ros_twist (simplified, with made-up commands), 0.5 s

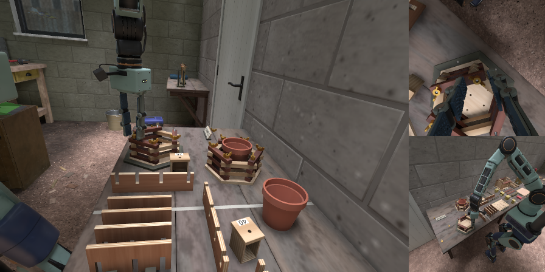R 267 338 100, 0 0 -100, -84 54 0, 39. Base. Camera 379 -252 334, 16 91 -38, 99 -14 8

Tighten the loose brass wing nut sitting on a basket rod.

twist: {linear: {x: 0.001, y: 0.000, z: 0.000}, angular: {x: 0.00, y: 0.00, z: 0.86}}
gripper: {position: 0.007}
cmd_vel: {linear: {x: 0.000, y: 0.000}, angular: {z: 0.000}}
